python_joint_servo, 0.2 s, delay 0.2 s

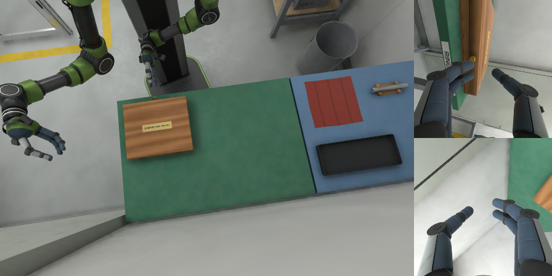R joints 61 10 115 90 -62 153, 503 -509 377, 85 41 -33, -48 35 -81, 34, tips 0 -26 146, 12 25 147, -12 25 147. L joints -101 -5 75 -117 -96 -71, 245 -148 81, 94 -25 -22, 21 -6 98, 32, tips 0 25 146, 12 -24 147, -12 -24 147. Torso joints 698. Base. Camera 792 -96 1111, -18 8 -98, 40 92 0
right.servo_j([1.060, 0.180, 2.003, 1.567, -1.078, 2.665])
right.gripper.move(0.034)
right.move_thumb(0.000, -0.026, 0.146)
right.move_index(0.012, 0.025, 0.147)
right.move_middle(-0.012, 0.025, 0.147)
left.servo_j([-1.768, -0.087, 1.310, -2.045, -1.675, -1.232])
left.gripper.move(0.032)
left.move_thumb(0.000, 0.025, 0.146)
left.move_index(0.012, -0.024, 0.147)
left.move_middle(-0.012, -0.024, 0.147)
torso.move(0.698)
base.move(0.000, 0.000, 0.000)

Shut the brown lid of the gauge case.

right.servo_j([1.061, 0.180, 2.003, 1.567, -1.078, 2.664])
left.servo_j([-1.765, -0.083, 1.301, -2.045, -1.674, -1.226])
left.move_thumb(0.000, 0.025, 0.145)
base.move(0.000, 0.000, -0.001)
